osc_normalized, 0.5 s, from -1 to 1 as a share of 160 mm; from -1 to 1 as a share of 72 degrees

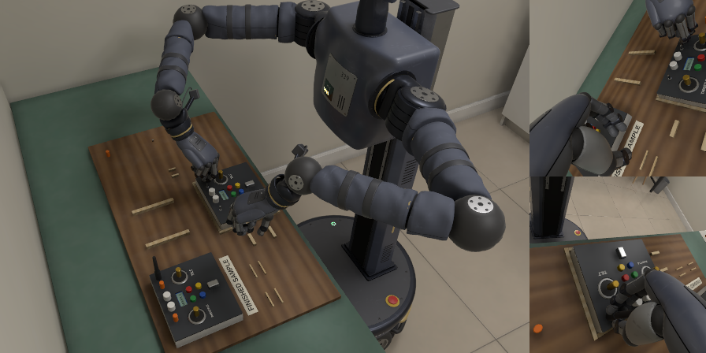R 467 -72 66, 9 -13 -99, -61 78 -16, 0, tips 7 41 123, 24 53 124, 6 59 126, -10 41 57, -21 41 52. L 456 214 138, 0 0 -100, -81 59 0, 23, tips 15 -28 125, 23 -66 126, 7 -66 125, -10 -40 66, -22 -39 60. Base. Camera 764 894 1018, -32 -64 -69, -90 44 1

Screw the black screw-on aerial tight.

[-0.003, 0.005, 0.006, 0.007, 0.002, -0.542, 1.00, -0.013, -0.003, 0.004, -0.003, -0.003, -0.001, 0.001, 0.002, 0.001, -0.006, 0.004, -0.002, -0.002, 0.006, -0.005, 0.000, 0.000, 0.000, 0.000, 0.000, 0.000, 0.53, 0.000, 0.000, 0.000, 0.000, 0.000, 0.000, 0.000, 0.000, 0.000, 0.000, 0.000, 0.000, 0.000, 0.000, 0.000, 0.000, 0.000, 0.000]
